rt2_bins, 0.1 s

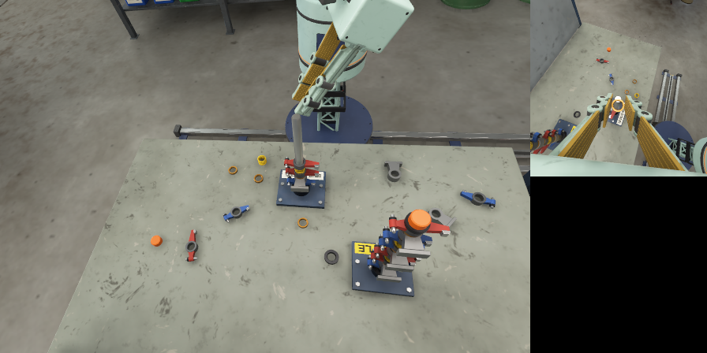R 695 -61 396, 11 -48 -87, -98 -22 0, 31. Camera 1156 -19 837, -51 -19 -84, -14 98 -14

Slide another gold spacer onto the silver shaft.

0 129 123 127 130 129 129 255
